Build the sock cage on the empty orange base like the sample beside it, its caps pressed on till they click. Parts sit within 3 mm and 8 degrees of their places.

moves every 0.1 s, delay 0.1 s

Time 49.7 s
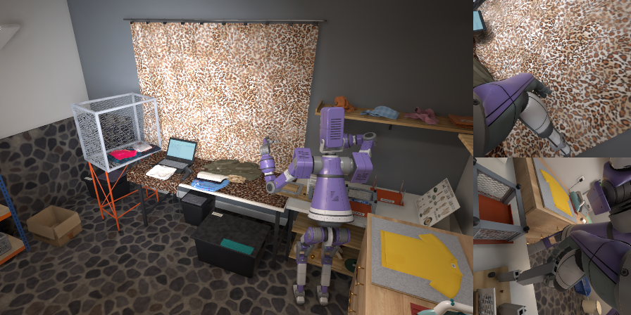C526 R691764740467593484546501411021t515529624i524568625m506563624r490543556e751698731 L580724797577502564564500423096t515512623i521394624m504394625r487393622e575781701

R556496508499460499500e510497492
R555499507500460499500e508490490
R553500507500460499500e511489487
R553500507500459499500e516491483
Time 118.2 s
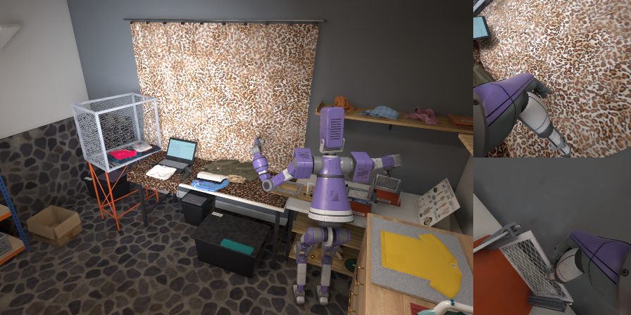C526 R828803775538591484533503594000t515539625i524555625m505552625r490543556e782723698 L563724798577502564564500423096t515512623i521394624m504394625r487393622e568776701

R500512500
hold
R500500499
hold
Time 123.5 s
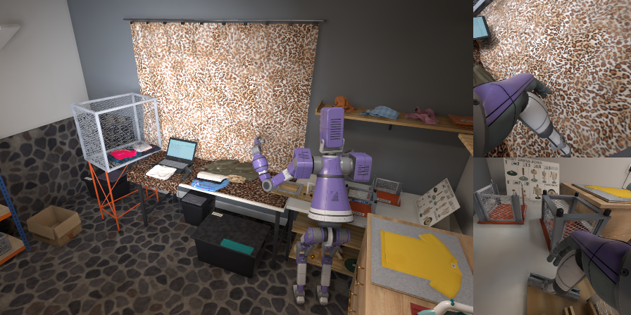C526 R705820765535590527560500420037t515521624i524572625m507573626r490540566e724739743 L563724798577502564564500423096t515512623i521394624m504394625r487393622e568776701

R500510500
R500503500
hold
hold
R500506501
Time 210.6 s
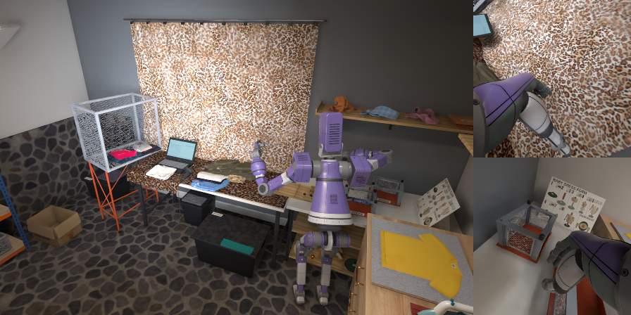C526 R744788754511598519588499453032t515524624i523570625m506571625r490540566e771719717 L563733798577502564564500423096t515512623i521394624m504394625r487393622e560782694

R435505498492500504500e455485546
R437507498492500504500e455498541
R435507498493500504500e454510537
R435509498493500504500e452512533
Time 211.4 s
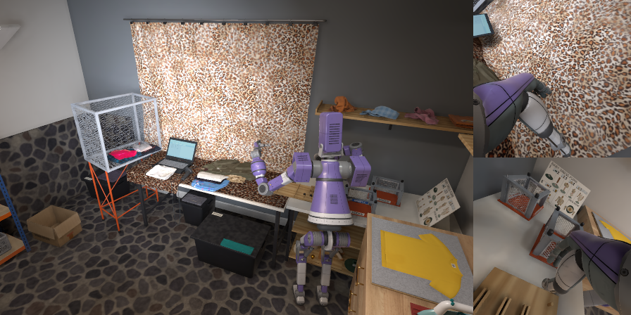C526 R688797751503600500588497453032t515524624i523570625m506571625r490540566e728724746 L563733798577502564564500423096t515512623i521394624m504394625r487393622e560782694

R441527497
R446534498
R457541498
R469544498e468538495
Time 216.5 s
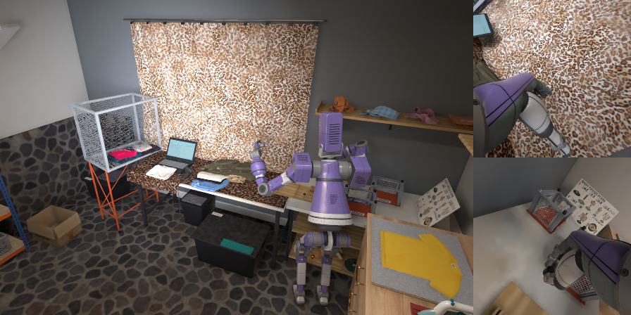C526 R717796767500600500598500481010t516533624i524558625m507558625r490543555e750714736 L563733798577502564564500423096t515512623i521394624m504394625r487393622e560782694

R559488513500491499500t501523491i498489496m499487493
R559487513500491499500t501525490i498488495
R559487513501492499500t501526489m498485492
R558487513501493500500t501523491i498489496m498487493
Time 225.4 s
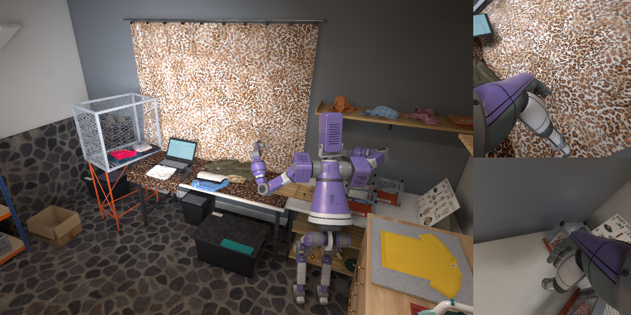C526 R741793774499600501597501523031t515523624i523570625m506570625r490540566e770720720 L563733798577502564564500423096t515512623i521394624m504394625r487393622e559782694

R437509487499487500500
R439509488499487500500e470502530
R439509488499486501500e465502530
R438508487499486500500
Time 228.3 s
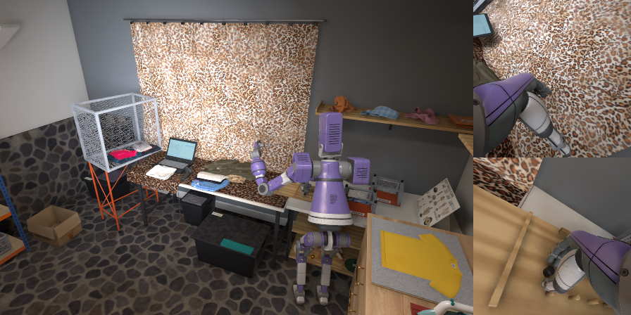C526 R650831758500600500564500577031t515523624i523570625m506570625r490540566e703756744 L563733798577502564564500423096t515512623i521394624m504394625r487393622e560782694

hold
Rt500505500i500495500m500495500
Rt500505500i500495500m500495500
Ri500495500m500495500
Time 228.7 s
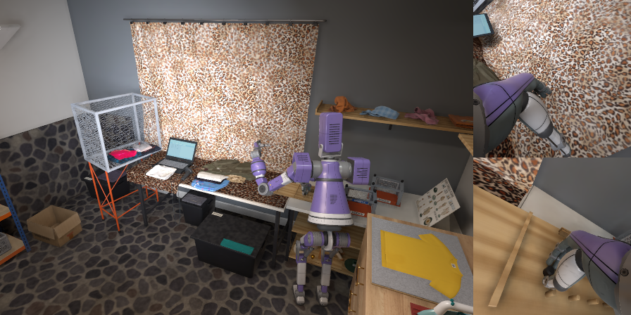C526 R650831758500600500564500577019t515530625i523564625m506564625r490540566e703756744 L563733798577502564564500423096t515512623i521394624m504394625r487393622e560782694

Rt500504500i500495500m500495500
Rt499505500i500495500m500495500
Rt499500500i501500500m500495500
Rt500507498i500497499m500498499
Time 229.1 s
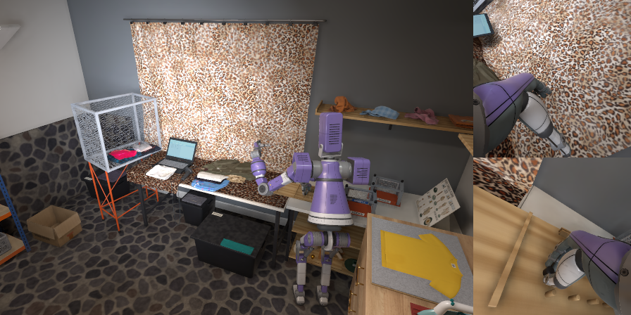C526 R650831758500600500564500577013t515531625i524560626m506559626r490540566e703756744 L563733798577502564564500423096t515512623i521394624m504394625r487393622e560782694

Rt502518494i498492497m500494496r500501498
Rt503522492i498490496m499492495r500500497
Rt502520493r500500497
Rt502520493i498489496m500490496r500500497
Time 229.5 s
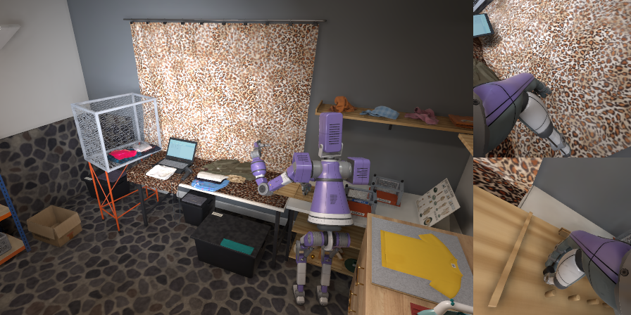C526 R650831758500600500564500577010t515534624i524560625m505559625r490540563e703756744 L563733798577502564564500423096t515512623i521394624m504394625r487393622e560782694

Rr500500497
R500496500t502521492i498488496r500500497
R500487500r500501497
R500479500m499490495r500501497
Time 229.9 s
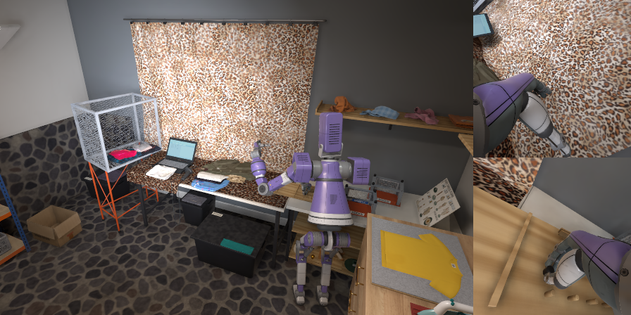C526 R650829758500600500564500577010t515534624i525559625m507559625r490541559e703754744 L563733798577502564564500423096t515512623i521394624m504394625r487393622e560782694

R501474500
R508468499r500501498
R518460497e518467509
R531457495t503523491m499489495r500501499e528459508
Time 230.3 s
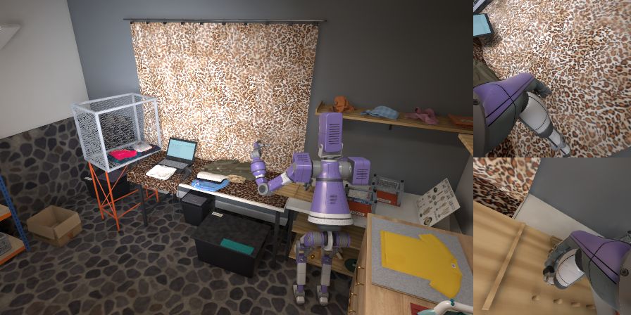C526 R654815758500600500564500577010t515534624i525559625m506558625r490542556e708745747 L563733798577502564564500423096t515512623i521394624m504394625r487393622e560782694

R543462492t503525490i497486495m499488494r500501499e538455504
R552468491t503527489m499487494e545451499
R557474490i496485494e545445493
R558479492498503498500e545458486
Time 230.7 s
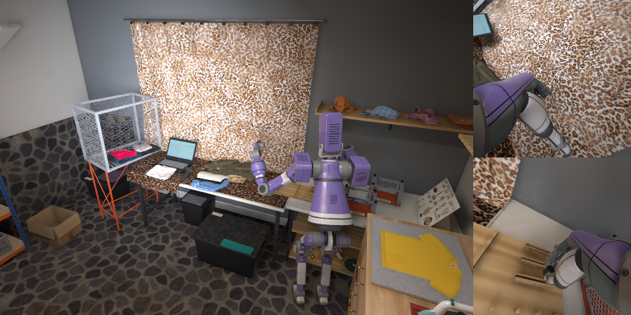C526 R675800754500600501563500577009t515534624i525559625m505557625r490543556e726724747 L563733798577502564564500423096t515512623i521394624m504394625r487393622e559782694

R561482496497508497500e552472480
R562486500495511496500e550482477
R563490502494514494500
R560490505494516494500
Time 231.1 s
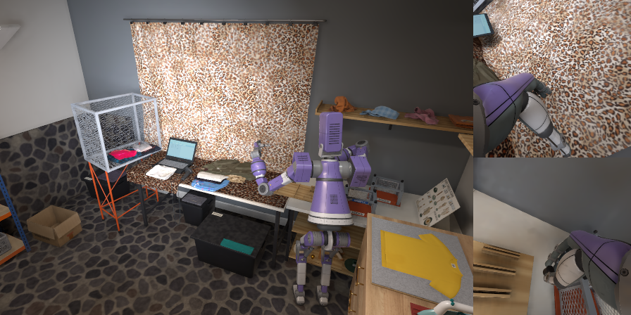C526 R702794754505600494574500567009t515534624i524560626m505557625r490543556e748715737 L563733798577502564564499423096t515512623i521394624m504394625r487393622e560782694

R561490507493518494500
R562492507492519495500
R563493507493520495500e529496472
R562493506493521496500
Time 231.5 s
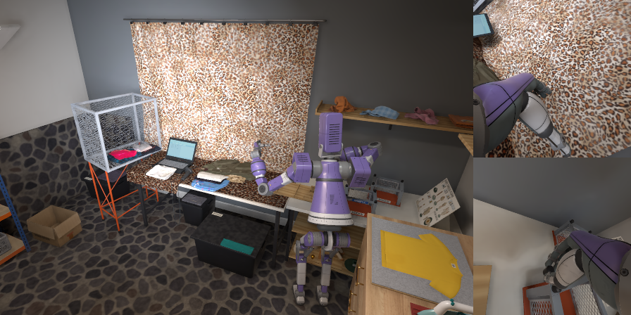C526 R729790756508598482590500543009t515534624i524560626m505557625r490543556e764713724 L563733798577502564564500423096t515512623i521394624m504394625r487393622e559782694

R561494504493522497500
R563494502494523498500
R563493500496524498500
R564492496497525498500
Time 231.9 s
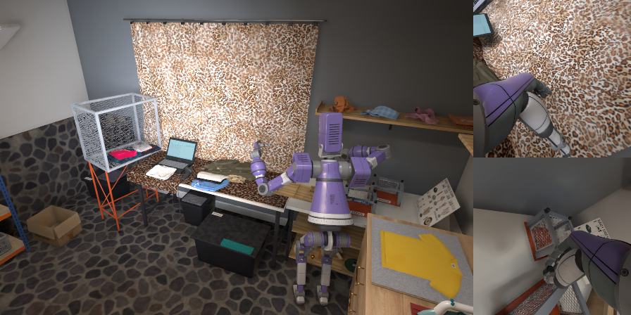C526 R756787757502596471600501509009t515534624i524560626m505557625r490543556e774715713 L563733798577502564564500423096t515512623i521394624m504394625r487393622e559782694

R562493491499526499500m500489495
R562493486501527499500
R561492482504527498500
R559492479506526497500
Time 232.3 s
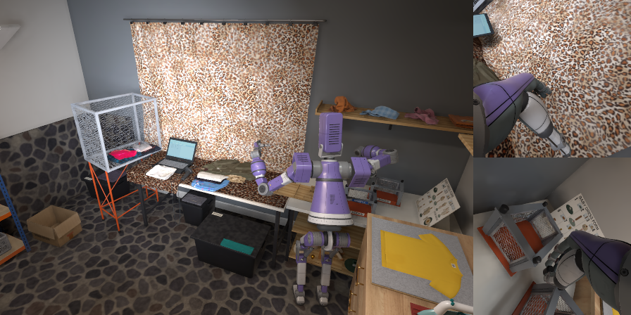C526 R783783752491596473595500469009t515534624i524560626m505557625r490543556e781718701 L563733798577502564564500423096t515512623i521394624m504394625r487393622e559782694

R557492475507525496500
R557494472507524495500
R557496471508523493500
R555500471507522492500
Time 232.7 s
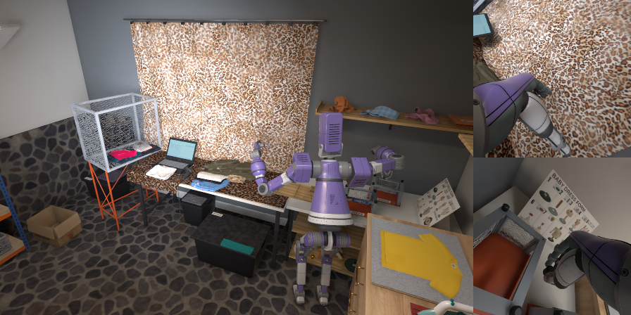C526 R808781740489599488577500436009t515534624i524560626m505557625r490543556e785723688 L563733798577502564564500423096t515512623i521394624m504394625r487393622e559782694

R553505472506520493500
R549514474506517493500
R542525478505514493500t502527489i497484494
R528529485503510494500
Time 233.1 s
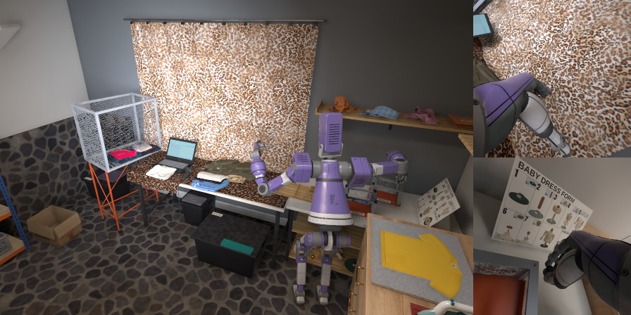C526 R830787729497600498557501418009t515534624i524560626m505557625r490543556e787726683 L563733798577502564564500423096t515512623i521394624m504394625r487393622e559782694

R512526493501505496500
R503517498501502498500
R500507500
hold
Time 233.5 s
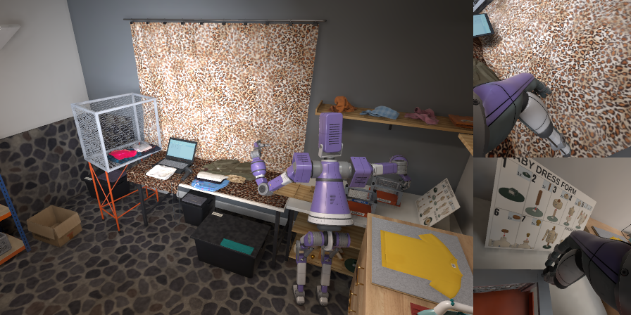C526 R833795727500600500553500415009t515535624i524560626m505557625r490543556e786728684 L563733798577502564564500423096t515512623i521394624m504394625r487393622e559782694

hold
hold
R499500501
hold
R499501501
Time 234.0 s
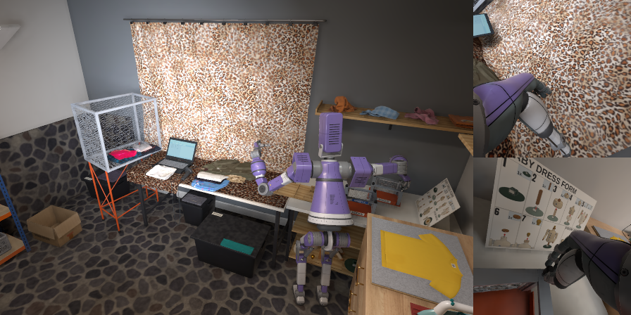C526 R833795727500600500553500415009t515535624i524560626m505557625r490543556e786728684 L563733798577502564564500423096t515512623i521394624m504394625r487393622e559782694

R500503501t501526489i497483493
R500505500
R500505500
R500505500
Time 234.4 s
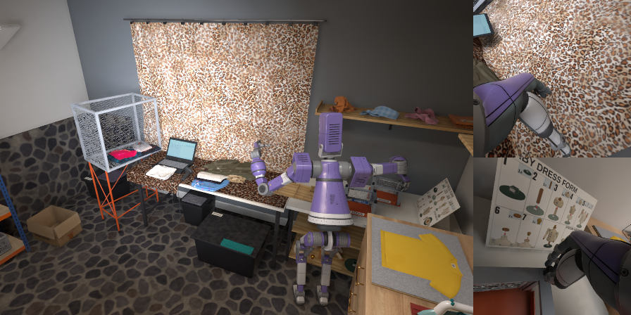C526 R833796728500600500553500415008t514535624i524559625m505558625r490543556e786728685 L563733798577502564564500423096t515512623i521394624m504394625r487393622e559782694

R500505500
R500505500
R500505500
R499503500
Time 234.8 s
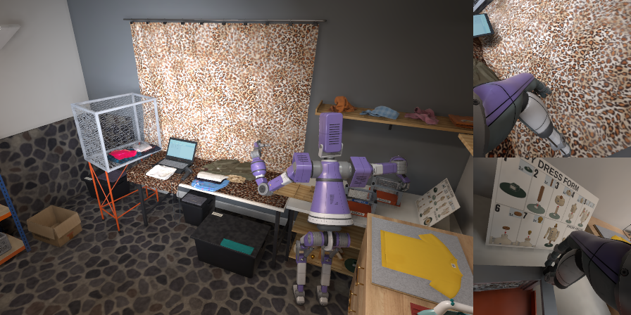C526 R833799727500600500553500415008t514535624i524559625m505557625r490543556e786728685 L563733798577502564564500423096t515512623i521394624m504394625r487393622e559782694

hold
R500501501
hold
hold
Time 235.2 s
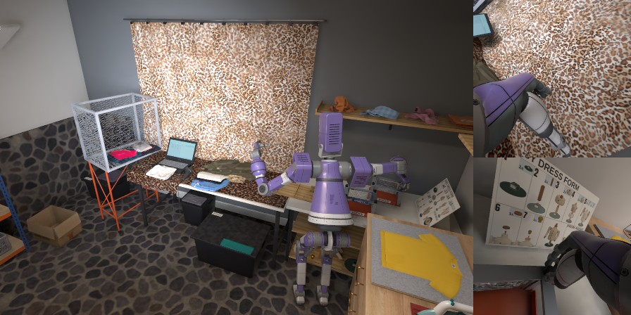C526 R833799728500600500553500415008t514535624i524559625m505558625r490543556e786728685 L563733798577502564564500423096t515512623i521394624m504394625r487393622e559782694

Rt501514495i498492497m500494497
Rt500499500i500499500m500499500
Ri500501500m500501500
Rt500499500i500501500m500501500
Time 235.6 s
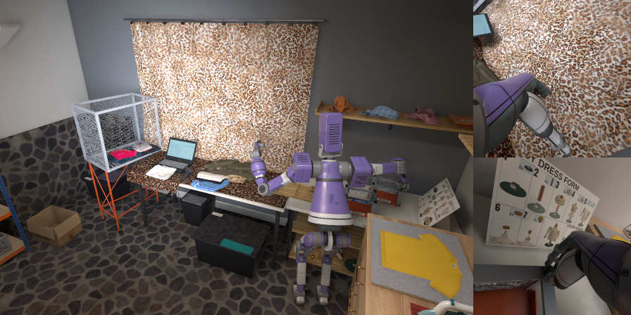C526 R833799728500600500553500415012t514532624i525561626m505559625r490543556e786728686 L563733798577502564564500423096t515512623i521394624m504394625r487393622e559782694

Rt500499500i500502500m500502500
R500501500t500498500i500502500m500503500
Rt500492500i500508500m500509500r500498504
Rt501491500i500511499m501512500r500499505
Rt501494500i499507499m501508500r500499505
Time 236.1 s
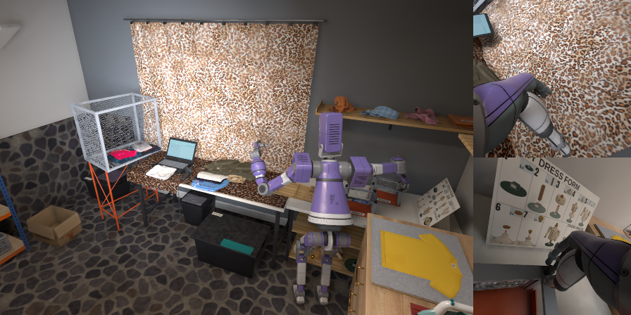C526 R833799728500600500553500415027t514526624i525569626m505568625r490542559e786728685 L563733798577502564564500423096t515512623i521394624m504394625r487393622e559782694

Ri499502500m501502500r500499506
Ri499499500
Rr500499504
Ri500499500
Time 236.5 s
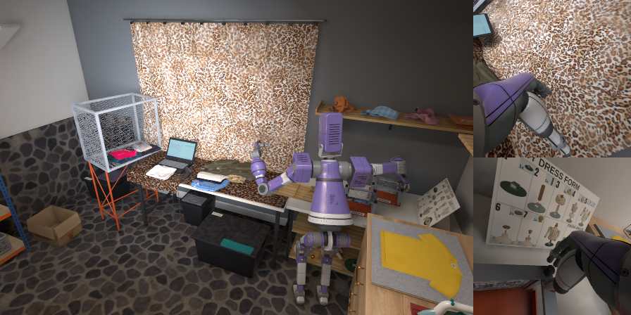C526 R833799728500600500553500415032t515523624i524571625m506570625r490540565e786728685 L563733798577502564564500423096t515512623i521394624m504394625r487393622e559782694

hold
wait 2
R501495499
R502486497
R504485492
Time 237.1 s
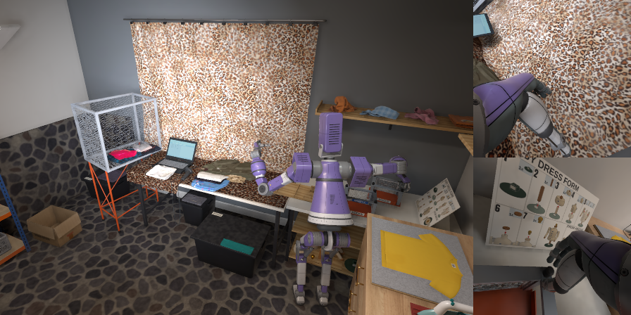C526 R833796727500600500553500415032t515523624i524570625m506570625r490540566e786728684 L563733798577502564564500423096t515512623i521394624m504394625r487393622e559782694

R508492486
R509499487
hold
R501500499
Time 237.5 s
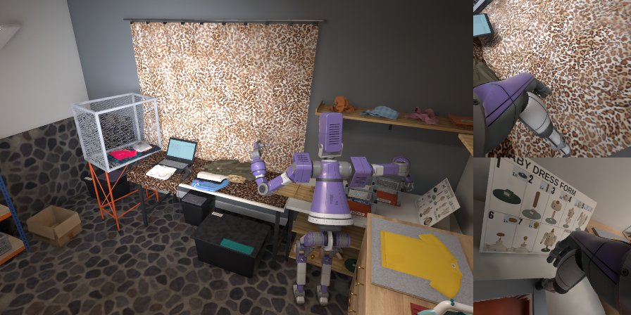C526 R836794723500600500553500415032t515523624i524570625m506570625r490540566e787729680 L563733798577502564564500423096t515512623i521394624m504394625r487393622e559782694

hold
hold
R500501499
R499503498
R499505497
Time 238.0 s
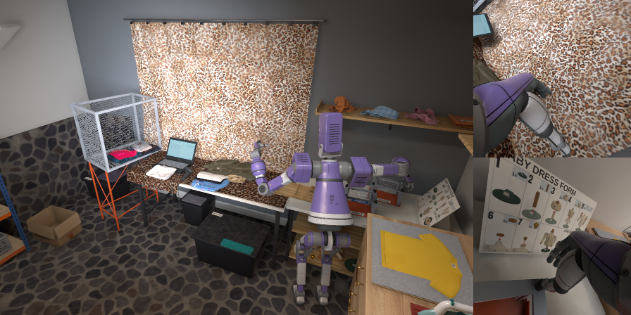C526 R836795722500600500553500415032t515523624i524570625m506570625r490540566e787729680 L563733798577502564564500423096t515512623i521394624m504394625r487393622e559782694

R500506498
R500507499
R501509500
R501511499
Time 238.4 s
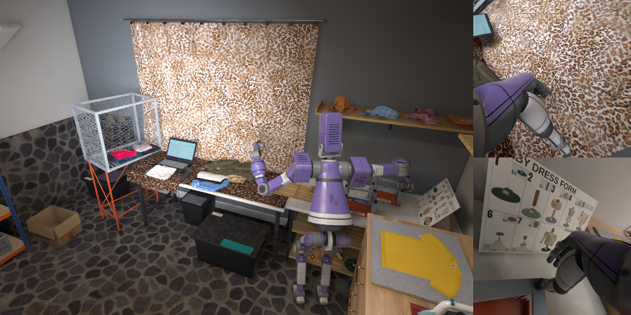C526 R836795722500600501553501415032t515523624i524570625m506570625r490540566e787729679 L563733798577502564564500423096t515512623i521394624m504394625r487393622e559782694

R501513498
R501515498
R501517498
R502502501500500500500t499498502
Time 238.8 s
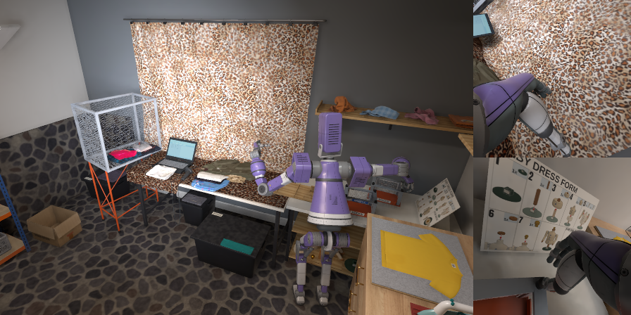C526 R836796723500600503553503415029t515526623i524570625m506570625r490540566e787729679 L562733798577502564564500423096t515512623i521394624m504394625r487393622e560782694

Rt499496502
hold
hold
R500503500t501498500
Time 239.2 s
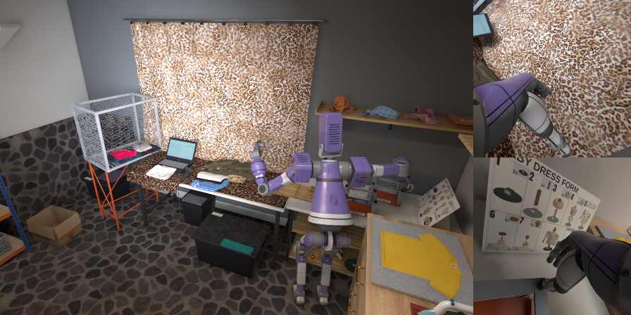C526 R836795723500600503553503415031t515524624i524570625m506570625r490540566e787729679 L563733798577502564564500423096t515512623i521394624m504394625r487393622e559782694

hold
hold
R500497500t501491501i500506500m500506500
R500489500t501484500i500512500m500512500
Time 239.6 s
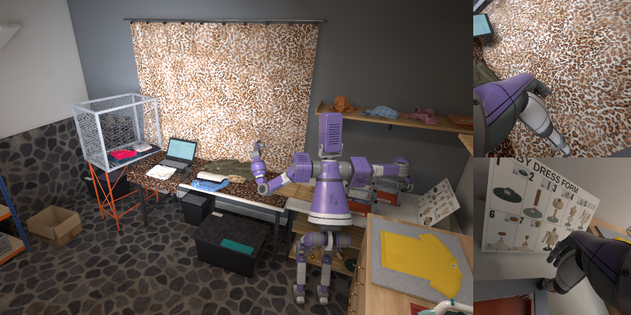C526 R836795723500600503553503415035t515521625i524572625m506572625r490540566e787729679 L563733798577502564564500423096t515512623i521394624m504394625r487393622e559782694

R495476500500500498500t500488500i500510500
R487465500502500496500t500496500
R485469500502500496500t500501500
R487481500501500497500
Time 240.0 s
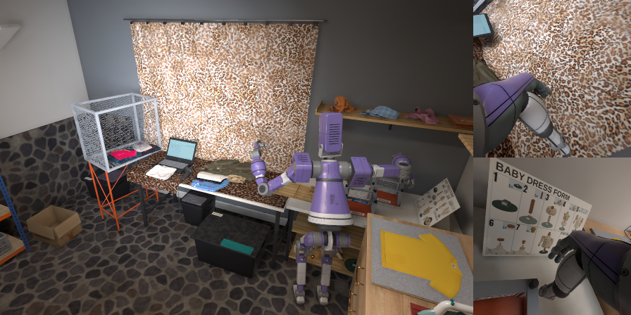C526 R832783723504600505553502415056t515511625i524581625m506582625r490540566e788730673 L563733798577502564564500423096t515512623i521394624m504394625r487393622e559782694

R490491500501500498500
R490493500501500498500
R489493500501500498500
R489492500501500498500
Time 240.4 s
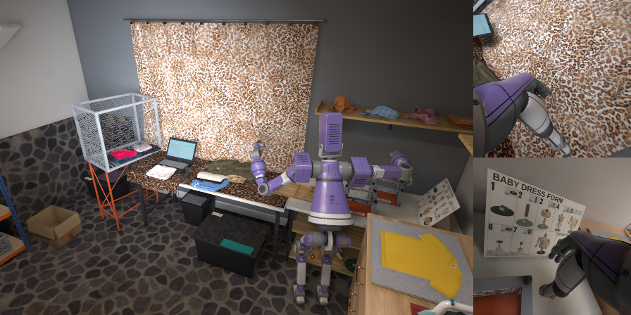C526 R828779723508599507554502416055t515512625i524581625m506582625r490540566e788730670 L563733798577502564564500423096t515512623i521394624m504394625r487393622e559782694

R490493500501500498500
R490493499501501498500
R490493499501501498500e500492496 Le500500499
R488493500501500498500e500487495 Le500500499
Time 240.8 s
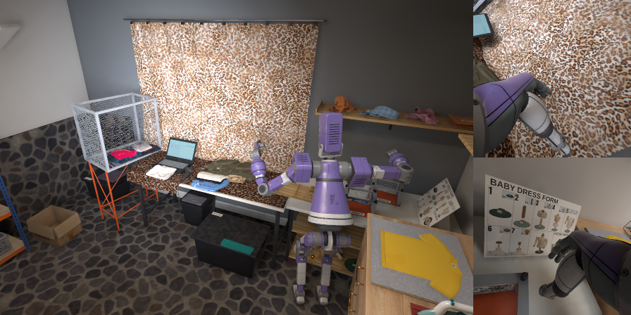C526 R824776722511599508553501415055t515512625i524581625m506582625r490540566e788730667 L563733798577502564564500423096t515512623i521394624m504394625r487393622e559782694

R483493500501500497500e500485495 Le500500500
R481493500502500497500e499487495
R482493500502500497500e499488495 Le500499499
R483493500501500497500e498487496
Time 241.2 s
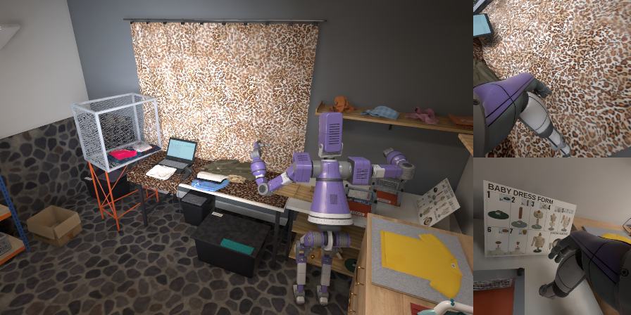C526 R816772723516598511553501415055t515512625i524581625m506582625r490540566e787724665 L563733798577502564564500423096t515512623i521394624m504394625r487393622e560781694

R483494500501500497500e499490499
R475492500502500496500e498485498
R461490499503500494500e497476500
R451491498503500493500e496472505
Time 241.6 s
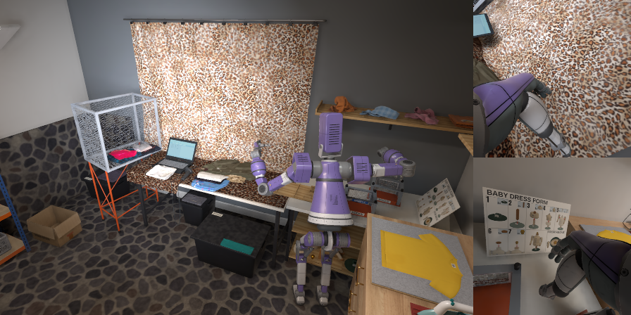C526 R805769722523596514553500415055t515512625i524581625m506582625r490540566e786717664 L563733798577502564564500423096t515512623i521394624m504394625r487393622e559782694

R445490499503500494500e496471510
R446495500502500497500e495476519
R449500500e496482523
R458506499e495486525
